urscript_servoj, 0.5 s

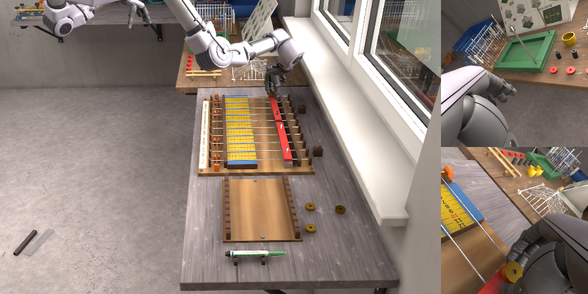R joints 14 25 76 58 -75 -69, 485 -375 48, 0 -1 -100, 52 85 -1, 28, tips 15 25 124, 22 68 126, 5 68 125, -11 40 66, -27 38 59. L joints 1 27 112 23 -75 10, 487 386 190, 0 0 -100, -100 0 0, 96, tips 15 12 123, 26 -105 124, 5 -106 125, -16 -106 122, -40 -102 103. Torso joints 571. Base. Camera -790 -1170 743, 65 54 -53, 63 -77 -1
servoj([0.2370, 0.4445, 1.3197, 1.0143, -1.3145, -1.2065]) # right
rq_move(180) # right
set_thumb([0.015, 0.025, 0.124]) # right
set_index([0.022, 0.068, 0.126]) # right
set_middle([0.005, 0.068, 0.125]) # right
set_ring([-0.011, 0.040, 0.066]) # right
set_little([-0.027, 0.038, 0.059]) # right
servoj([0.0258, 0.4713, 1.9559, 0.3929, -1.3017, 0.1748]) # left
rq_move(0) # left
set_thumb([0.015, 0.012, 0.123]) # left
set_index([0.026, -0.105, 0.124]) # left
set_middle([0.005, -0.106, 0.125]) # left
set_ring([-0.016, -0.106, 0.122]) # left
set_little([-0.040, -0.102, 0.103]) # left
set_torso([0.571])
set_base([0.000, 0.000, 0.0000])

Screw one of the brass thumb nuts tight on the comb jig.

servoj([0.6784, 0.3258, 0.6684, 0.7830, -1.7527, -2.1710]) # right
servoj([0.0230, 0.4719, 1.9581, 0.3936, -1.3018, 0.1762]) # left
set_base([0.000, 0.000, -0.0003])
